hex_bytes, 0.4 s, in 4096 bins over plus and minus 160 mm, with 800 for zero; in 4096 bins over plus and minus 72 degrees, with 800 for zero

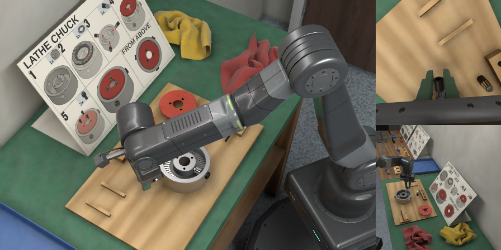R -112 1092 650, 0 100 0, -47 0 88, 17. Camera 1147, -1 80 60, 100 1 0

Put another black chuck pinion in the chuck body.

7857FC804800800800FF3
